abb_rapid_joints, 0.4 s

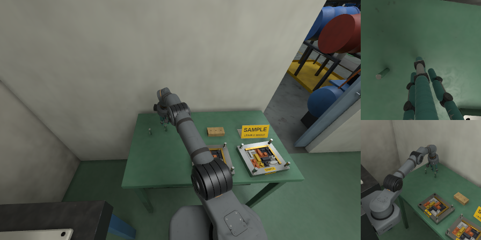R joints -23 4 79 34 -17 63 -47, 762 249 915, 23 8 -97, 74 -66 12, 34. Torso joints 861. Base. Camera 21 165 1696, 70 -3 -72, -4 -100 0
MoveAbsJ [-22.7,4.0,78.6,34.1,-16.9,62.6,-47.4], vmax, fine, tool0;
g_MoveTo 33.7;
Set_torso [860.6];
Set_base [0.0,0.0,0.0];

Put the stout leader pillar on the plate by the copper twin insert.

MoveAbsJ [-22.8,4.5,78.3,35.5,-15.6,60.7,-47.5], vmax, fine, tool0;
Set_base [0.1,0.0,0.0];
